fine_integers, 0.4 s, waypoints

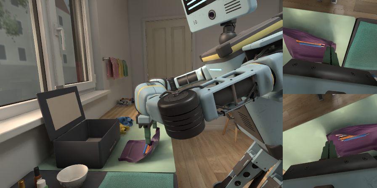R 448 -91 88, 0 0 -100, 10 100 0, 1. L 467 102 89, -1 0 -100, 10 99 0, 2. Base. Camera 390 794 389, 14 -98 -14, -99 -13 -5
44837,-9053,8846,-1550,-31345,40,129,46711,10171,8923,-1623,-31299,27,195,0,0,0

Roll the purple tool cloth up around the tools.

44833,-9050,8819,-1549,-31343,47,396,46706,10183,8918,-1622,-31295,25,29,1,0,0
